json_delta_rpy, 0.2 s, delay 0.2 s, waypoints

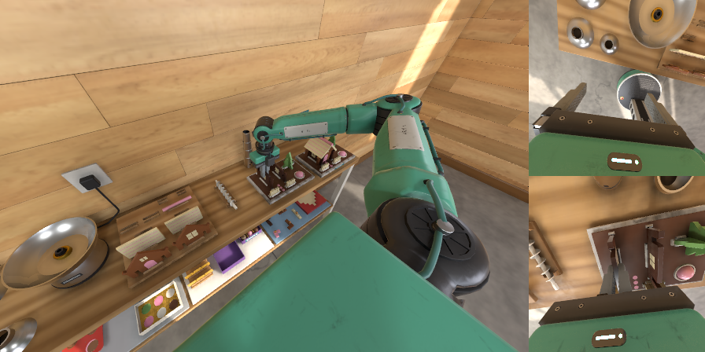R 529 -388 72, 0 0 -100, -7 -100 0, 7. L 449 373 315, 0 0 -100, 0 -100 0, 110. Base. Camera 117 -51 599, 54 -44 -71, -63 -78 0

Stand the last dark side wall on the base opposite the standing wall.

{"right": {"position": {"x": 0.0, "y": -0.3, "z": -7.4}, "rotation": {"roll": 0.0, "pitch": 0.6, "yaw": -0.2}, "grip": 0.18}, "left": {"position": {"x": -0.1, "y": 0.5, "z": -0.1}, "rotation": {"roll": 0.1, "pitch": -0.2, "yaw": 0.0}}, "base": {"forward": -0.5, "left": 0.5, "turn_left": 0.0}}
